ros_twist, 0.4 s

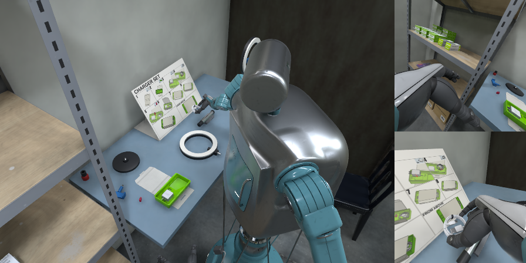R 113 -641 91, 67 -27 -70, -41 -91 -5, 37, tips 15 12 124, 15 83 125, 6 45 63. L 372 151 126, 9 -87 -49, -99 -12 1, 96, tips 15 12 123, 21 -106 124, 4 -106 125. Base. Camera 391 576 1037, -16 -73 -67, -97 23 -1

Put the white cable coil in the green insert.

right_twist: {linear: {x: 0.210, y: 0.183, z: -0.006}, angular: {x: -0.06, y: 0.09, z: 1.10}}
right_gripper: {position: 0.022}
right_thumb: {thumb_x: 0.000, thumb_y: 0.000, thumb_z: 0.000}
right_index: {index_x: 0.000, index_y: 0.000, index_z: 0.000}
right_middle: {middle_x: 0.000, middle_y: 0.000, middle_z: 0.000}
left_twist: {linear: {x: 0.000, y: 0.000, z: 0.000}, angular: {x: 0.00, y: 0.00, z: 0.00}}
left_gripper: {position: 0.096}
left_thumb: {thumb_x: 0.000, thumb_y: 0.000, thumb_z: 0.000}
left_index: {index_x: 0.000, index_y: 0.000, index_z: 0.000}
left_middle: {middle_x: 0.000, middle_y: 0.000, middle_z: 0.000}
cmd_vel: {linear: {x: 0.000, y: 0.000}, angular: {z: 0.000}}
